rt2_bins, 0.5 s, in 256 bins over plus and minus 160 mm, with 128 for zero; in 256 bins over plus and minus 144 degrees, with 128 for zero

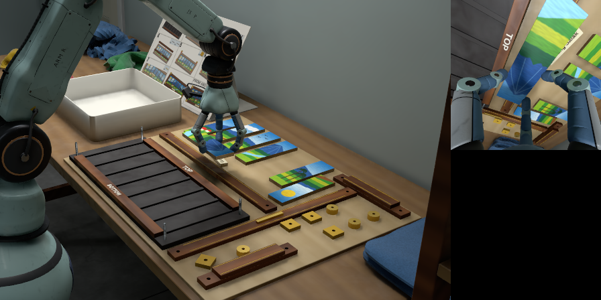R 450 15 898, -2 -3 -100, 100 -5 -1, 62, tips 0 -43 147, 33 19 146, -32 19 146. Base. Camera -339 -1172 1561, 51 75 -43, 83 -56 2

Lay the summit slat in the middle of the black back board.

0 75 150 127 127 128 177 171 128 128 128 128 128 128 128 128 128 128 128 128
